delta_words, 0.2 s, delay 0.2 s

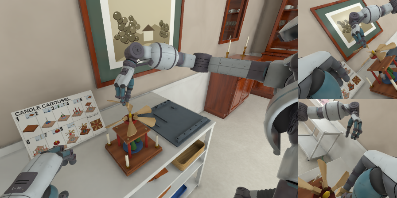R -126 343 623, -8 100 -6, -43 -9 -90, 0, tips 21 44 152, 24 71 155, 9 56 79. L -234 369 243, -7 86 51, 9 51 -85, 62, tips 22 -17 153, 30 -99 154, 6 -99 154. Camera 664, -1 47 88, 100 2 0

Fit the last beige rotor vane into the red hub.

R left 13 down 43 near 5 tipaway 0 open 1t502513496i502487496m500500499 L up 1 away 1 tipaway 0 open 1t500500500i500500500m500500500
